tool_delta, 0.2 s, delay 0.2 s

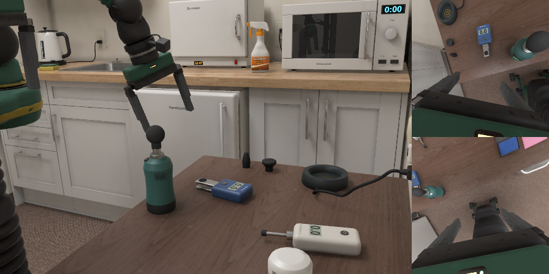R -341 90 626, 0 100 0, -55 0 -84, 110. L -99 217 903, 28 95 12, -80 30 -52, 110. Camera 385, -1 29 96, 100 4 0

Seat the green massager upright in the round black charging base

R500500500500500500500 L518549526501532511500
